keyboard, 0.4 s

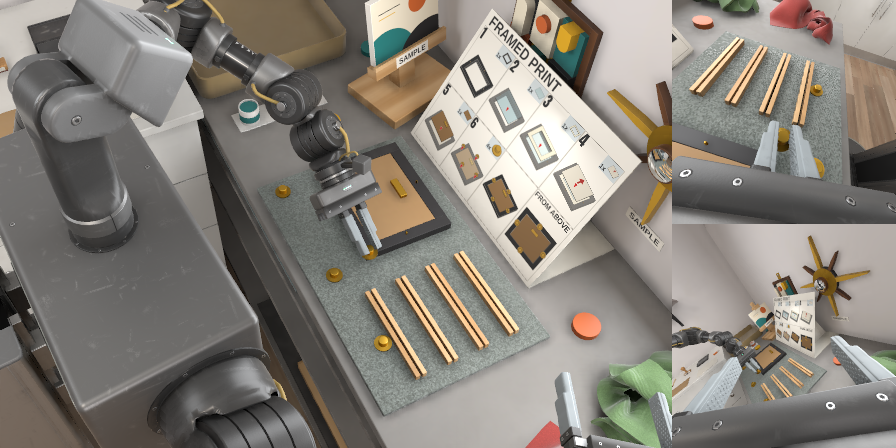R 315 826 378, 4 14 99, 96 27 -8, 110. L 56 1091 779, 43 59 -68, -85 0 -53, 14. Base. Camera 1165, 0 80 60, 100 0 0

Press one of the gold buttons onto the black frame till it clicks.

L> d42 f4 w72 x14
